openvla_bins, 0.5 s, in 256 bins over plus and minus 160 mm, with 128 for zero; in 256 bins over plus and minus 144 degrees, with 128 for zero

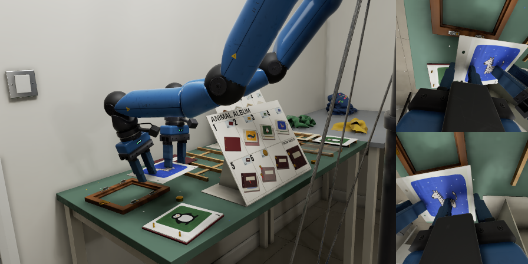R -76 100 1064, 0 100 6, 59 -5 80, 55. L -153 125 964, 30 90 32, 56 -44 70, 34. Base. Camera 433, -5 -98 -21

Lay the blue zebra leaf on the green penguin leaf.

163 147 61 128 128 128 144 163 147 61 128 128 128 89 128 128 128
